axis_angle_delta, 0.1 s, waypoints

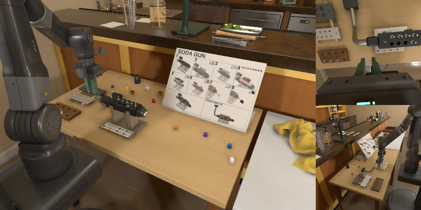R 372 84 947, 0 -1 -100, 0 -100 1, 19. Base. Camera -220 -609 1416, 72 44 -54, 51 -86 -2

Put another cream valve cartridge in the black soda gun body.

position: -2.0 7.9 0.0; rotation: 0.57 0.57 -0.60 0.8
base: 0.0 0.0 0.0
